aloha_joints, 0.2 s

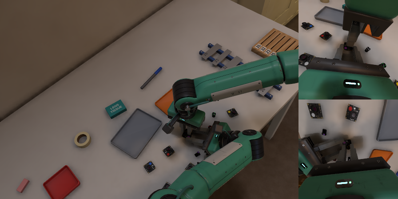R joints 95 18 -109 74 -80 74 -58, 684 -77 35, -1 1 -100, 93 37 0, 13. L joints 86 -8 -116 80 -146 95 123, 662 -84 16, 82 34 -46, 38 -93 0, 31. Torso joints 557. Camera 360 204 870, 51 -26 -82, -62 -77 -13
[1.494, -0.135, -2.033, 1.405, -2.556, 1.661, 2.153, 0.28, 1.656, 0.317, -1.908, 1.298, -1.396, 1.287, -1.013, 0.12, 0.557]

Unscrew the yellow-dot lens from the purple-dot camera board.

[1.489, -0.136, -2.036, 1.401, -2.559, 1.659, 2.155, 0.19, 1.671, 0.313, -1.938, 1.302, -1.377, 1.261, -0.612, 0.16, 0.560]
